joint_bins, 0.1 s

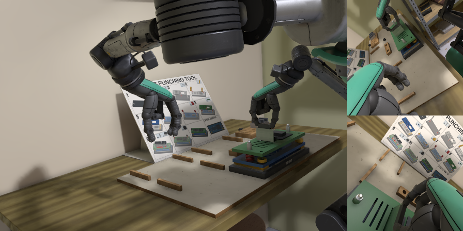R joints 10 17 -36 137 -8 -101 38, 374 -75 945, 4 0 -100, 100 -1 4, 22, tips 15 22 124, 15 73 125, 6 45 63, -10 43 55, -22 42 51. L joints 78 80 -78 101 122 -76 -75, 407 313 1001, -1 0 -100, 0 100 0, 48, tips 15 -15 124, 23 -78 125, 7 -78 126, -10 -40 66, -21 -39 59. Torso joints 307. Base. Camera -152 800 1178, 71 -67 -18, -70 -71 -9

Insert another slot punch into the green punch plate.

127 129 128 128 128 130 129 19 128 128 128 128 128 128 128 128 128 128 128 128 128 128 128 128 128 128 128 128 128 128 128 128 128 128 128 128 128 128 128 128 128 128 128 128 128 128 128 128 128 128
